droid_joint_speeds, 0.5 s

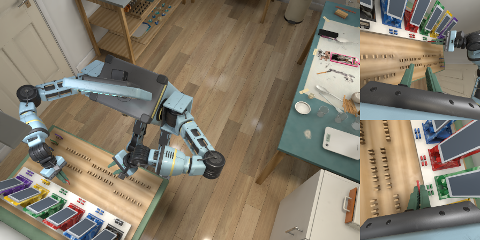R joints 134 40 -108 97 108 -55 -42, 573 -130 120, 19 42 -89, 98 0 21, 4. L joints 134 59 -85 130 100 -54 65, 442 110 247, 33 -64 -69, -29 -77 57, 30. Torso joints 395. Base. Camera 689 594 1417, -46 -24 -86, -44 90 -1

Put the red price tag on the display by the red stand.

[-0.11, -0.51, -0.08, -0.26, -0.30, 0.31, 0.30, 1.00, -0.01, 0.00, -0.01, 0.00, -0.01, 0.00, 0.00, 0.72, 0.002, 0.000, 0.000, 0.000]
